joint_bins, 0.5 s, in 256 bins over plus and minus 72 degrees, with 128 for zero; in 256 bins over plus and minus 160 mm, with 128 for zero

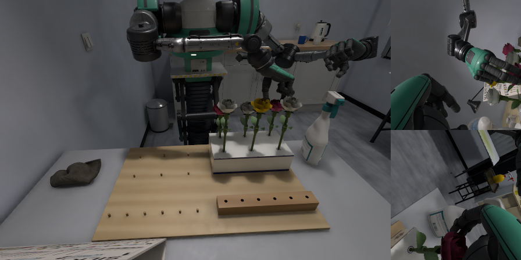R joints 81 2 -88 85 74 -51 -22, 410 228 1000, 31 4 -95, -18 98 -2, 47, tips 12 15 124, 23 76 125, 6 78 126, -10 43 56, -22 41 51. L joints -5 50 31 92 135 -84 -119, 427 388 1108, 73 -52 -45, 25 81 -53, 10, tips 15 -29 124, 15 -65 125, 6 -43 74, -10 -40 66, -22 -39 59. Torso joints 330. Base. Camera 961 -97 1272, -84 6 -54, 9 100 -3

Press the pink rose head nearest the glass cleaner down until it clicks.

130 118 134 100 166 112 105 146 129 125 128 128 132 128 128 130 128 128 126 135 129 126 132 128 128 128 128 128 128 128 26 128 128 128 128 128 128 128 128 128 128 128 128 128 128 128 128 128 128 128
